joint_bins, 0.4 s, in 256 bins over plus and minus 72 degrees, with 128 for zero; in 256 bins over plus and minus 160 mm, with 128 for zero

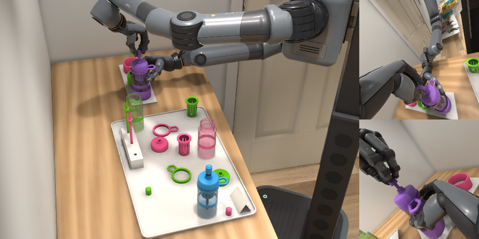R joints 12 -4 -29 77 24 -11 58, 619 110 89, 25 93 -25, 97 -26 0, 50, tips 17 13 124, 27 81 125, 6 80 125, -14 43 57. L joints 76 43 -71 61 127 -81 -83, 620 116 200, -5 -4 -100, 37 93 -5, 10, tips 17 -34 123, 25 -60 124, 6 -60 125, -13 -42 57. Torso joints 769. Camera -85 1511 1183, 28 -72 -64, -93 -37 0

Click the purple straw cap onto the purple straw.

128 128 128 128 128 128 128 95 128 128 128 128 128 128 128 128 128 128 128 128 127 128 128 128 128 128 128 0 128 128 128 128 128 128 128 128 128 128 128 128 128
